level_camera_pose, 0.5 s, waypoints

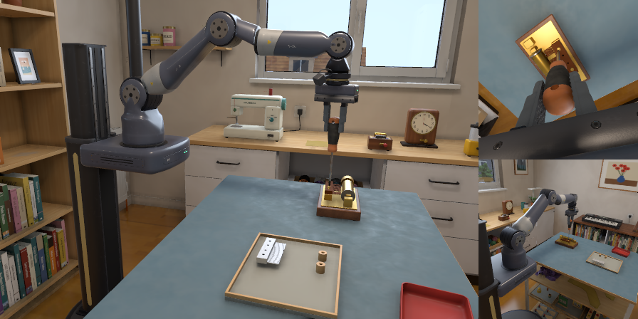R 273 174 1034, 1 100 0, -85 1 52, 31. Base. Camera 422, 0 26 97, 100 -2 0
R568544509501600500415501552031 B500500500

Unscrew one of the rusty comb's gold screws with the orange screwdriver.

R568543508501600501499499600021
